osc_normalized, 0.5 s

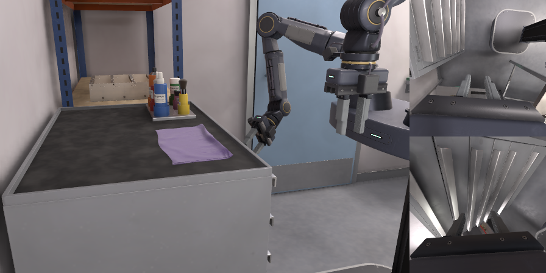R 420 -262 813, 71 47 -53, -49 -21 -85, 58. L 403 234 1024, 0 0 -100, -100 0 0, 32. Base. Camera 869 829 1216, -24 -93 -29, -97 25 0

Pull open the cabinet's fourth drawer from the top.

[0.307, 0.043, -0.645, 0.194, -0.482, -0.043, -0.05, 0.000, 0.000, 0.000, 0.000, 0.000, 0.000, 0.42, 0.000, 0.000, 0.000]
